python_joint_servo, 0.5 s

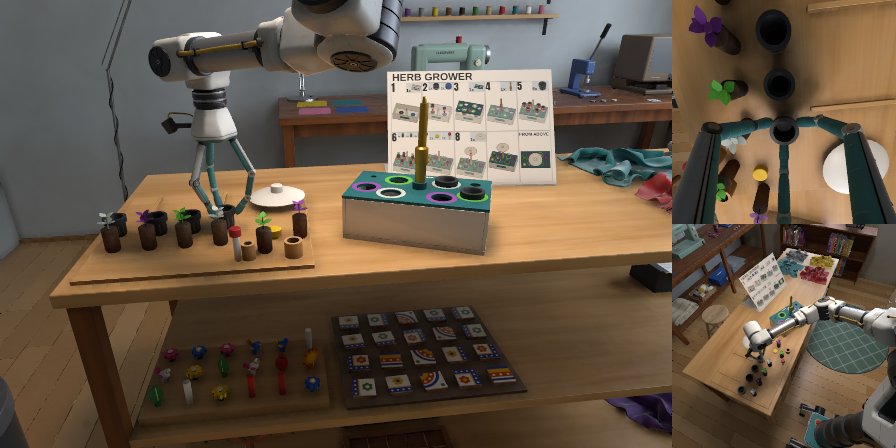R joints 57 35 -77 90 63 -83 90, 592 -168 53, 0 0 -100, 81 -58 0, 39, tips 0 -26 199, 23 14 199, -23 13 199. Torso joints 507. Base. Camera -301 -303 408, 91 -9 -41, -11 -99 -2
arm.servo_j([0.996, 0.602, -1.348, 1.575, 1.094, -1.456, 1.569])
arm.gripper.move(0.039)
arm.move_thumb(0.000, -0.026, 0.199)
arm.move_index(0.023, 0.014, 0.199)
arm.move_middle(-0.023, 0.013, 0.199)
torso.move(0.507)
base.move(0.000, 0.000, 0.000)

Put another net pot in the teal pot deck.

arm.servo_j([1.073, 0.803, -1.297, 1.798, 1.214, -1.556, 1.449])
arm.gripper.move(0.024)
arm.move_thumb(0.000, -0.019, 0.197)
arm.move_index(0.014, 0.008, 0.196)
arm.move_middle(-0.014, 0.008, 0.196)
torso.move(0.506)
